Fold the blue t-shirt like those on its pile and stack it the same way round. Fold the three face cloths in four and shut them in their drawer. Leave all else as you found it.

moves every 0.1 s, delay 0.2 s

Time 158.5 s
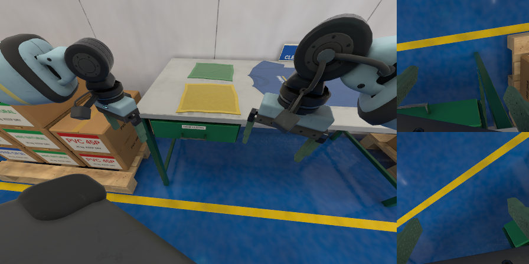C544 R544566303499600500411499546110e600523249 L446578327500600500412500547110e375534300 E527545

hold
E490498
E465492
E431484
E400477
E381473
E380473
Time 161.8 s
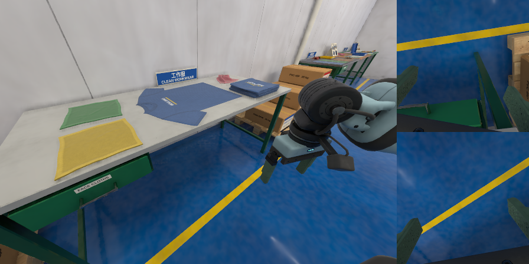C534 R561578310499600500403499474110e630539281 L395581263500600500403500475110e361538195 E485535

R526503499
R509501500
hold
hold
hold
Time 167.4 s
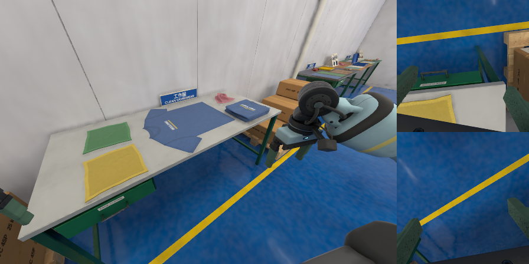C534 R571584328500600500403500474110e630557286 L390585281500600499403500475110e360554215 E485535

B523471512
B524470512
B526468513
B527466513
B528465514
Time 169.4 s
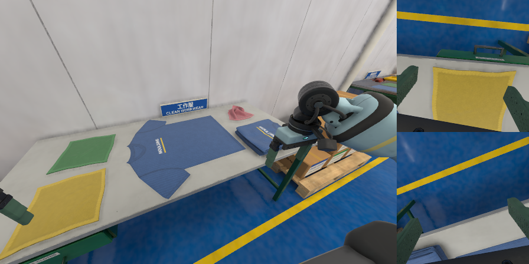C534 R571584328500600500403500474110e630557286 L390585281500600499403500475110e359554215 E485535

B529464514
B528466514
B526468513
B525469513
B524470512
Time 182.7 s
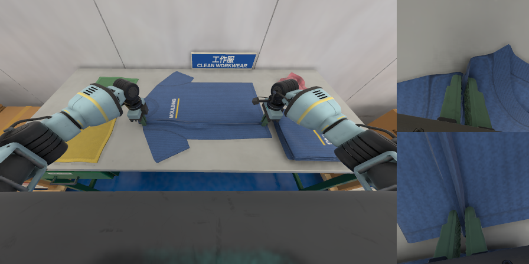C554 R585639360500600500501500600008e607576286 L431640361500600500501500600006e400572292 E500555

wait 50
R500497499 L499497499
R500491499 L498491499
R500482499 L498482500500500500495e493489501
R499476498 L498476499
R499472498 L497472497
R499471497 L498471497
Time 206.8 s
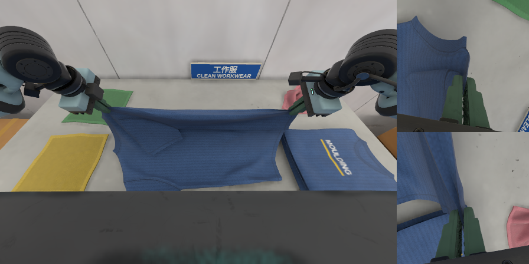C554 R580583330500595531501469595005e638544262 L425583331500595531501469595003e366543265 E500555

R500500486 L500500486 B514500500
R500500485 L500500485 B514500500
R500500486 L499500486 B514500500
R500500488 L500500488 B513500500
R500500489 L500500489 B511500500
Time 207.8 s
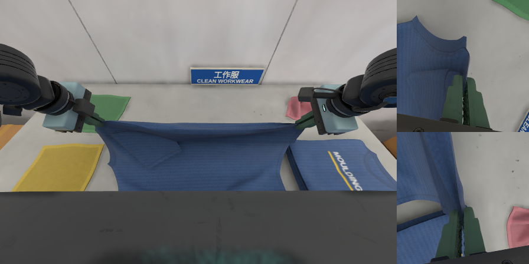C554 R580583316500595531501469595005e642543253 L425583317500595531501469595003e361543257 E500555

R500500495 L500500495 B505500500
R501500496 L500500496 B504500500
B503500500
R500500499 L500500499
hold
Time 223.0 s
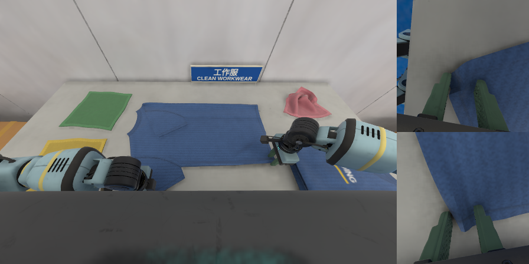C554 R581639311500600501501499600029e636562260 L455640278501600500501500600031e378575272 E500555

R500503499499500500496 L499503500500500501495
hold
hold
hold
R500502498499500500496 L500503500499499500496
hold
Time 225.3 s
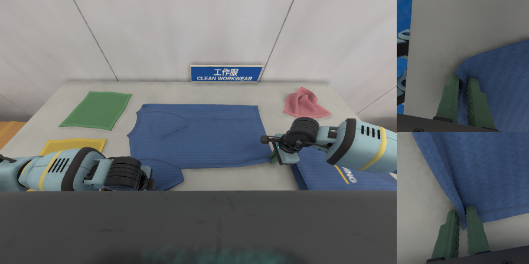C554 R581639310500600500501500600011e636562260 L455640278500600500501500600012e378575272 E500555

hold
R500502499499500500497 L499503500500499501497
hold
R500502499499500500504 L499503499500500500500
hold
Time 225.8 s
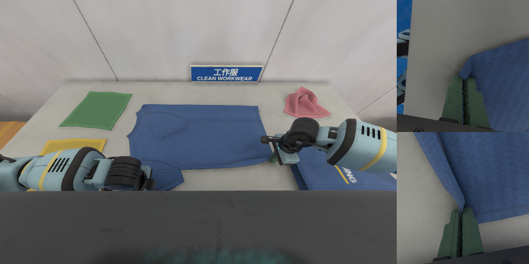C554 R581639310500600501501499600003e636562260 L455640278500600500501500600004e378575272 E500555

R500502499500500500495
hold
hold
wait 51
R500500500 L499497500
R500498500 L499491500
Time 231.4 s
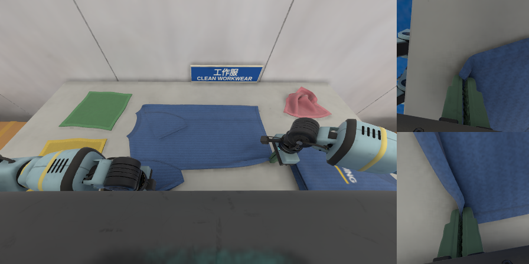C554 R581639310500600501501499600002e636562260 L455640278501600501501499600004e378575272 E500555

R500495500 L500484502e500490506
R501493500 L500479503
R501492501 L500476505
R500491502 L499475506
R500491502 L499476508
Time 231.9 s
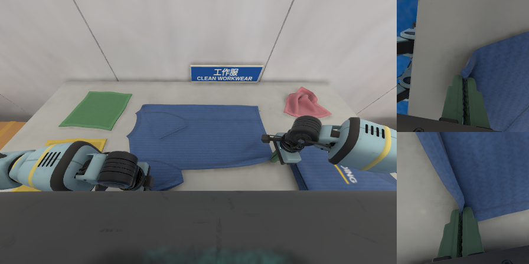C554 R581637310500600501501499600002e636561259 L455632279500600500501500600004e378571274 E500555

R500492502 L500477509
R500493502 L501477510
R500493503 L500478512
R500493503 L500478516
R500493504 L500479518
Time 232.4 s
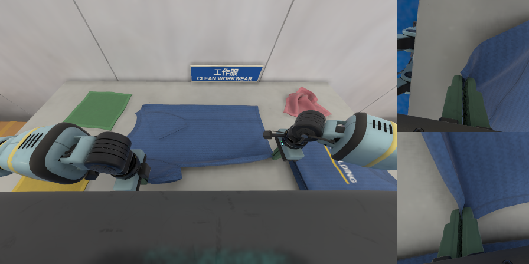C554 R581632311500600501501499600002e637559259 L455619284500600500501500600004e377565277 E500555

R500493505 L500480519
R500494505 L500482521
R500495505 L500484522
R500496505 L500486522
R500496505 L500488522
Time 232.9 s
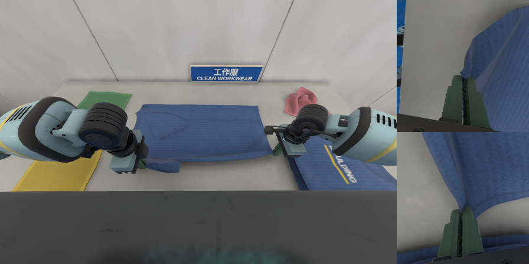C554 R581629314500600501501499600002e637558260 L455608294501600500501500600004e378558280 E500555

R500496505 L500489523
R500496506 L500490524e506492507
R500497506 L501490525e507491508
R500497506 L501491526
R500497506 L500492527
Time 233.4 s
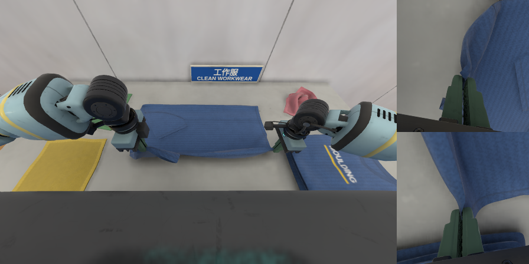C554 R581626317500600501501499600002e636558262 L455602307500600500501500600004e381555283 E500555

R500498506 L500493527
R500498506 L500494527
R500499506 L500497527
R500499506 L500499527
R500500506 L501501527
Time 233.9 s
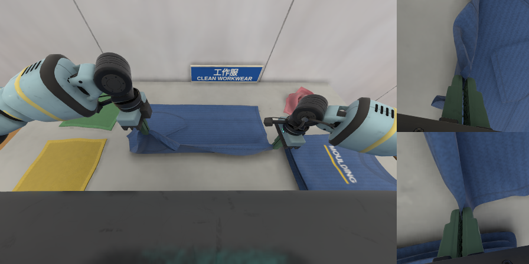C554 R581625320500600501501499600002e635558264 L455598321500600500501500600004e385552288 E500555

R500501506e498497505 L501502527
R501501506 L500504527
R501501506 L500505527e512498508
R500502506 L501506527e513497509
R500503506 L500507527
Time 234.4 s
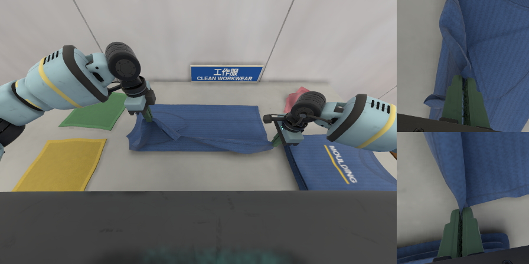C554 R581625323500600500501500600002e634557266 L455599336500600499501501600004e391552292 E500555

R500503506 L500509526
R500501507 L500508525
R500502506 L500510523
R500503505 L500511523
R500503505 L501512522
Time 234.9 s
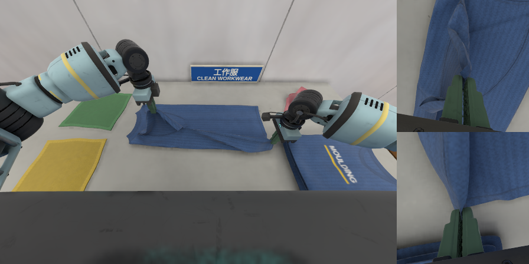C554 R581626327500600500501500600002e632558268 L455604351500600499501501600004e400553297 E500555

R500504504 L501514521
R500505504 L500517520
R500506504 L500519519
R500506504 L500519517
R500505503 L501518515
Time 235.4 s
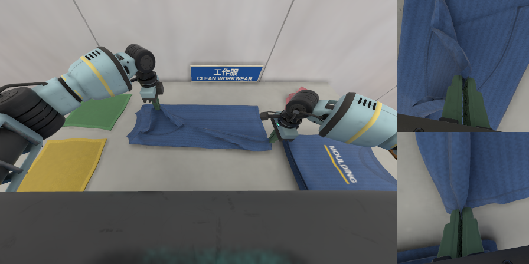C554 R581628329500600501501499600002e631559270 L455611361500600500501500600004e407555300 E500555

R500504502 L500515512
R500504502 L500511509
L500506504
L500502501
hold
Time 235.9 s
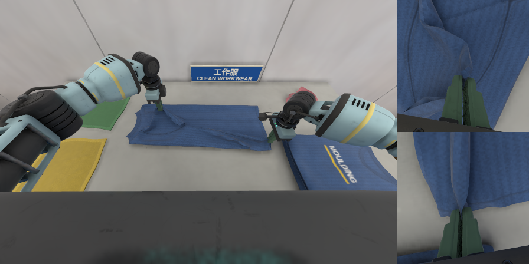C554 R581631330500600501501499600002e630560271 L455619368500600500501500600004e415558302 E500555

hold
L500500500
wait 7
R500500501 L500502502
R500501501 L500505504501500500500
R500502502 L500508506
R500502503 L500510507501500500500
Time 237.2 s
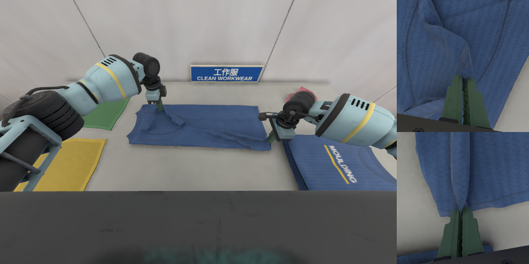C554 R581631331500600501501499600002e630560271 L455621369500600500501500600004e416559302 E500555

R500503503 L500512508501500500500
R500503503 L499513509502500500500
R500504503 L499513509502500500500
R500504503 L499513508502500500500
R500505503 L499513508502500500500
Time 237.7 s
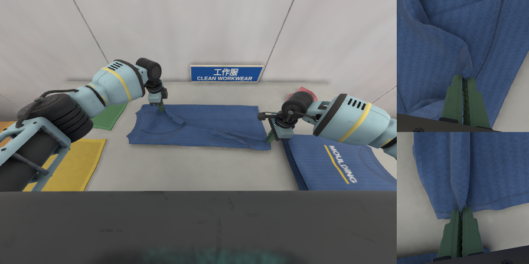C554 R581632332500600501501499600002e629561272 L455627373500600503501497600004e421561303 E500555

R500505504 L500513507502500500500
R500506504 L500513507502500500500
R500506503 L499512506502500500500
R501504502 L499509504
R500503501 L499507503501500500500
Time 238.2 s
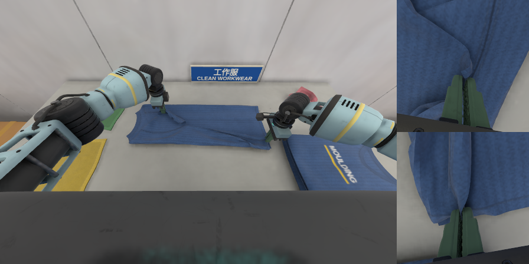C554 R581635334500600500501500600002e627562273 L455633376500600506501494600004e425564303 E500555

R500502501
hold
hold
hold
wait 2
R500500500500500500512 L500500501500500500508
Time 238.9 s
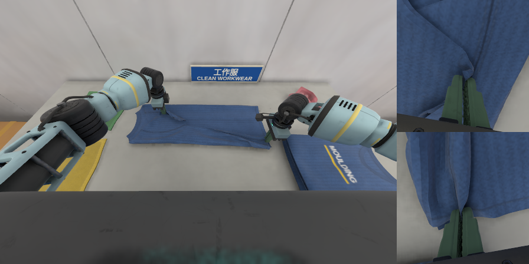C554 R581636335500600501501499600002e627563273 L455636377500600507501493600004e427565303 E500555

hold
hold
hold
hold
hold
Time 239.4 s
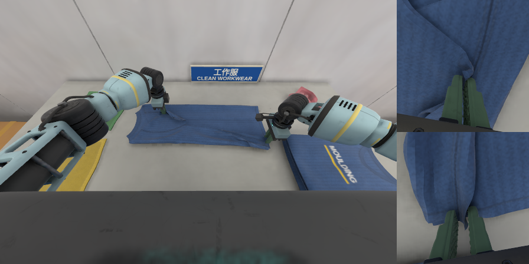C554 R581636334500600501501499600014e627563273 L455636377500600507501493600009e428565303 E500555

R500500500500500500515 L500500500500500500512
hold
hold
hold
R500500500500500500515 L500500499500500500512
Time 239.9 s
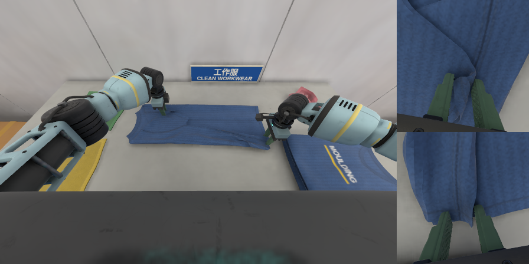C554 R581636334500600501501499600029e627563273 L455636377500600507501493600024e428565303 E500555

hold
hold
hold
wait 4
R500500503 L501500504502500500500
R499501507 L502500508503500500500
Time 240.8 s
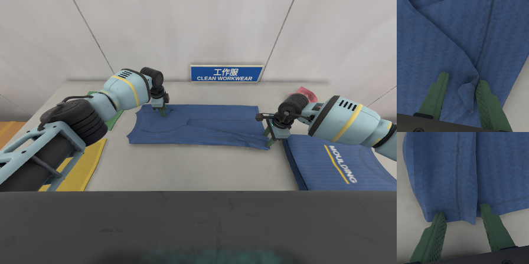C554 R581636334500600501501499600044e627563273 L455636377500600507501493600036e427565303 E500555

R499501511 L503500510504500500500
R500500514 L503500512506500500500
R500500516 L503500513507500500500
R499500517 L503500513507500500500
R499500516 L504499513507500500500
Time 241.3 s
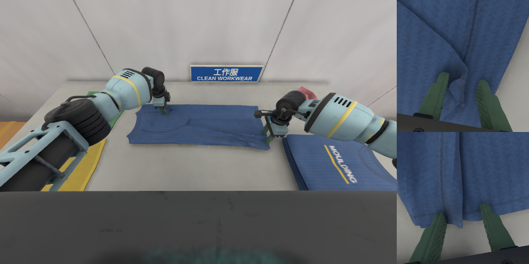C554 R581637340500600500501500600044e624564276 L456636382500599514501486599036e429565303 E500555

R500499516 L504499513507500500500
R500498516 L503498512507499500500e501497501
R500496516 L502496510506499500500e499496501
R500492514 L502491508506500500500
R501488511 L502489506505500500500
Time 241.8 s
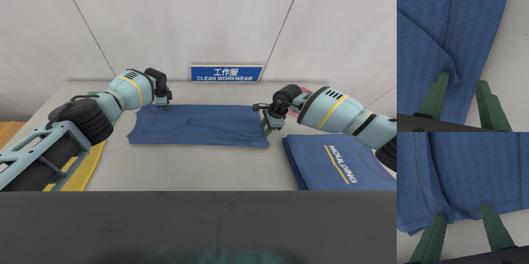C554 R581636348500600500501500600044e619564281 L458635389500596527501473596036e431565304 E500555

R501487506 L501487503
R501488502 L500487500
R502487499 L498486498
R503485499 L497486496499500500500
R504484498 L497486494
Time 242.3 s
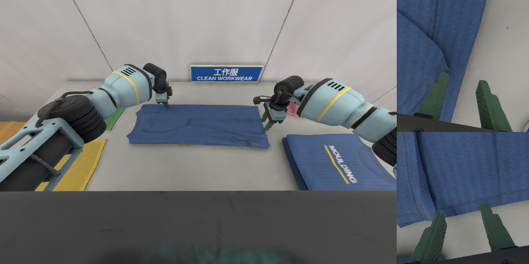C554 R581630352500600500501500600044e617562284 L458629391500595532501468595036e428562304 E500555

R505485497 L495486492498500500500
R506485497 L495486491
R506486497 L494487491
R505488496 L495490491499500500500
R504491496 L496492493
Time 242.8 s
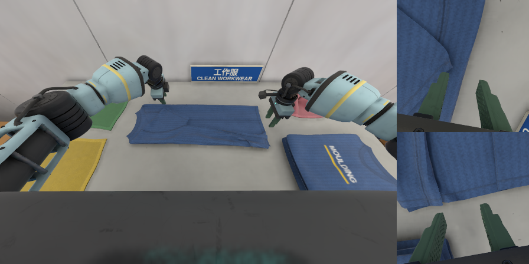C554 R584621351500600501501499600044e620559282 L456621387500595530501470595036e420559303 E500555

R502495498 L498496496
hold
hold
L500500500
hold
B500501499
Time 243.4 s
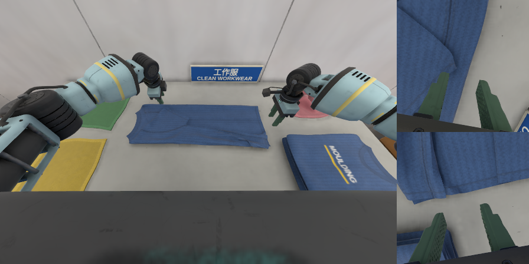C554 R585618350500600501501499600044e622557281 L454618384500596529501471596036e415558302 E500555

B500504495
B499509490
B499514484
B499518479
B499522473
B498526469
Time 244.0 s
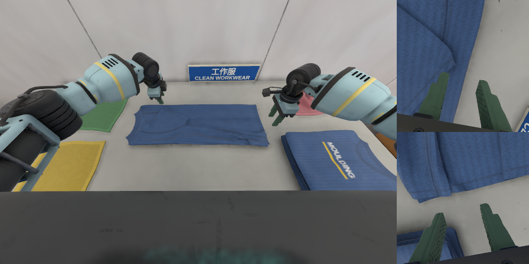C554 R585618350500600501501499600044e622557282 L454618385500596529501471596036e415558302 E500555

B498529466
B498532463
B498534459
B498536457
B498537456
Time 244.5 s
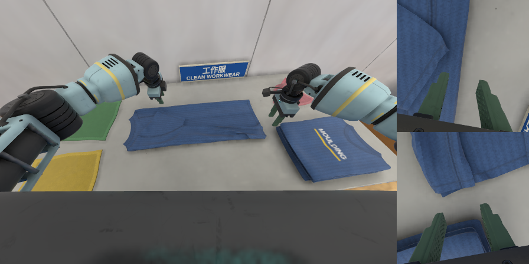C554 R585618350500600501501499600044e623557283 L454618385500596529501471596036e415558301 E500555

B498538456
B498538456
B498537456
B498535458
B498533460
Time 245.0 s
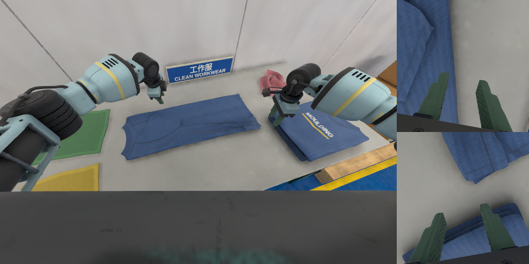C554 R585618350500600501501499600044e623557283 L454618385500596529501471596036e416558301 E500555

B498531463
B499529466
B499526470
B499522474
B498517479
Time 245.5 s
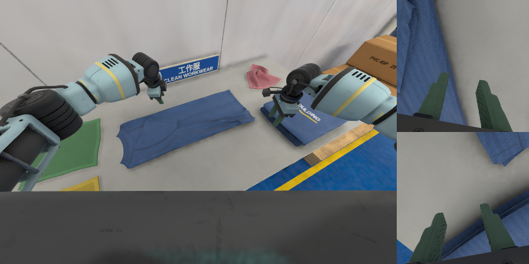C554 R585618350500600501501499600044e623557282 L454618385500596529501471596036e416558302 E500555

B499513484
B499508490
hold
hold
hold
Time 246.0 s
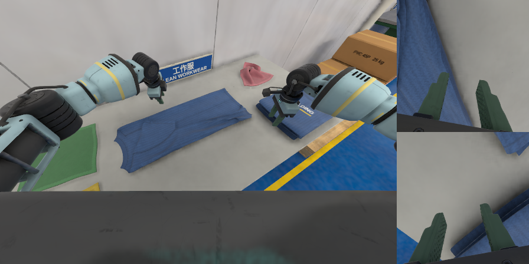C554 R586618350500600501501499600044e623557281 L455618385500596529501471596036e416558302 E500555

hold
hold
hold
R500499500 L500498500
R500498500e502503500 Le497502501
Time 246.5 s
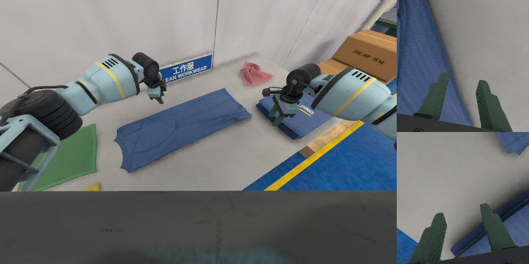C554 R585618350500600501501499600044e622557281 L454618385500596529501471596036e415558302 E500555

Re504506501 L500498500e494506503
Re505510502 Le492509504
Re505511502 Le491509504
Re505513502 Le492511505
Re505514502 Le492512505
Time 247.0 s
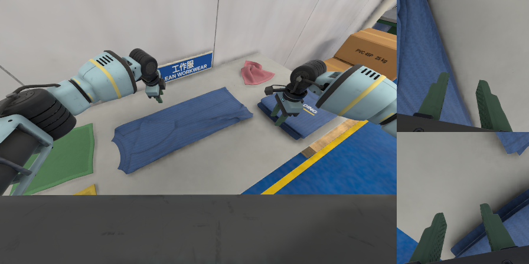C554 R585613347500600500501500600044e623554278 L454613381500596529501471596036e413555300 E500555

Re504515502 Le493513504
Re503515503 Le494513504
R500500501e503514503 L500499500e495512504
Re502514503 L500500500e496512503
Re502513502 L500500500e497511503
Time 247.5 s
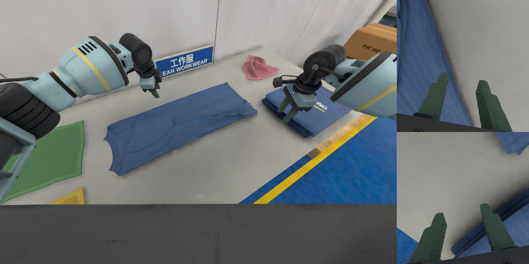C554 R585600341500600501501499600044e626549274 L454600376500596529501471596036e409549297 E500555

R500500500e501511502 Le498509502
Re501509501 Le499508502
R500500500e501505501 L500500501e499505501
R500502500e500504501
hold
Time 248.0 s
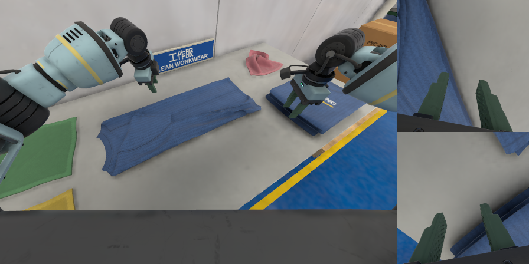C554 R585591338500600501501499600044e626547273 L454591373500596530500470596036e408546296 E500555

R500501500
hold
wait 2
E505499
E524497
E552493
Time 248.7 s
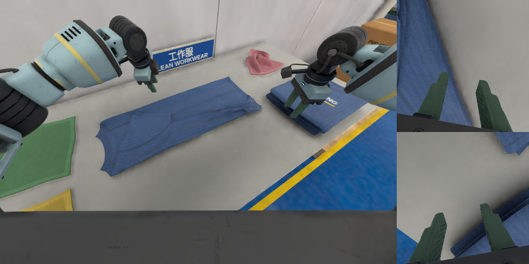C554 R586591338500600500501500600044e627547272 L455591373501596529501471596036e408546296 E500555

E575490
E580489
E562492
hold
hold
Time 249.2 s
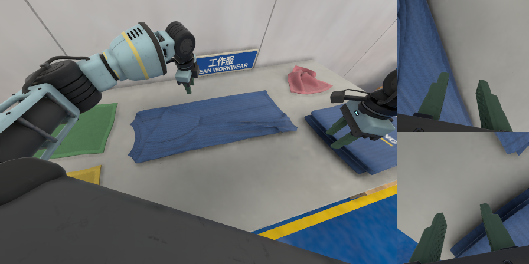C552 R613592308500600501531500595044e633548233 L498592380509596528529471591036e431547320 E517553

hold
hold
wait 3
B499502500
B496508500
B491515500
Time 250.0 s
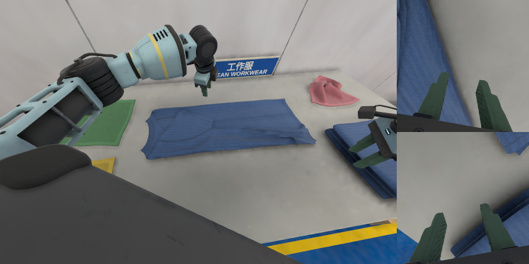C551 R619592298500600501539500592044e632548221 L511592379511596527536471588036e438547326 E522552

B487523500
B484528500
B482531500
B481532500
B482531500
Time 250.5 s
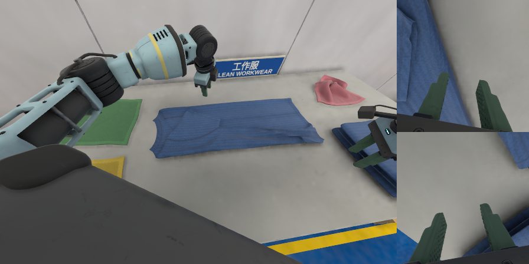C551 R619592298500600501539500592044e632548221 L511592379511596527536471588036e438547326 E522552

B484528500
B487523500
B491516500
B496508500
hold
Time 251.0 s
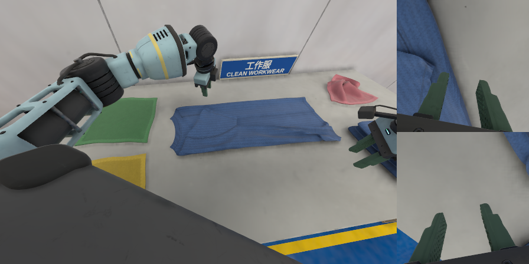C551 R619592298500600501539499592044e633548221 L511592379512596527536471588036e439547326 E522552

hold
hold
hold
hold
hold
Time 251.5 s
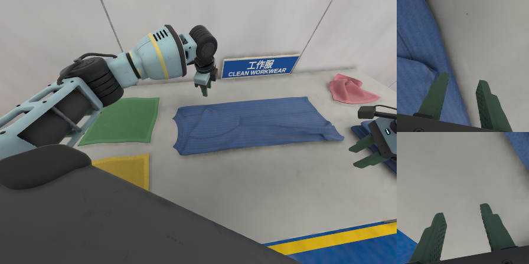C551 R619592298500600500539500592044e632548221 L511592379511596527536471588036e438547326 E522552

L500500500
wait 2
R499500500
R493501501500502500500 L499501500500502500500
R485501502500504500500 L497501499499504501500
R477501503500505500500 L494501498499505501500
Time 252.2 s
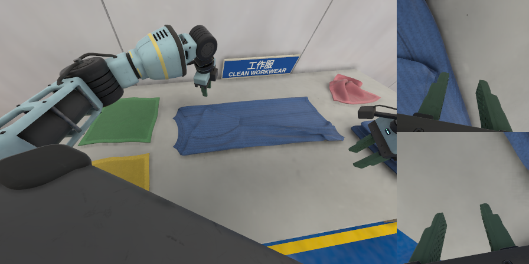C551 R618592298500600501540500592044e632548222 L511592379512596527537471588036e438547326 E522552

R471501503500506500500 L493502498499506502500
R466502504500508500500 L493503497499508502500
R463503505500509500500 L492503497498509502503
R461503505500508500500 L491502498498509502500
R462502504500508500500 L491502498498509502500
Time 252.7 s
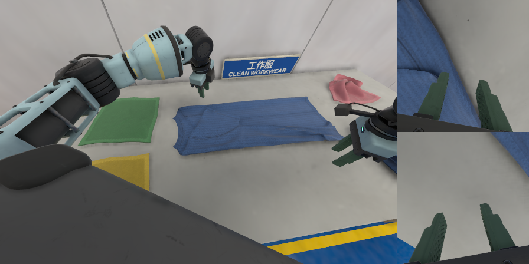C551 R604593300500600500550500587044e630549226 L507593378512596524548474584036e436547326 E522552

R462502504500509500500 L492503497499509502500
R462502505500509500500 L492503497499508502500
R462502505500509500500 L491503497498508502500
R461503505500509500500 L491503497498509502500
R462503504500509501500e485501521 L491502497498509503500
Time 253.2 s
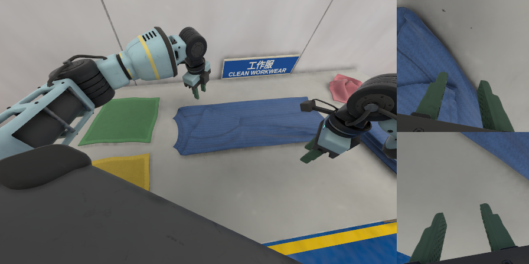C551 R583594302500600500563499577044e625552236 L503594377512598519562478576039e432548325 E522552

R462503504500509501500 L491502497499509503503
R462502505500509500500 L492502498499509502500
R461502505500509500500 L492503497498509502500
R462502505500509500500 L491502497498509502500
R463503505500508500503 L491502497498508502500
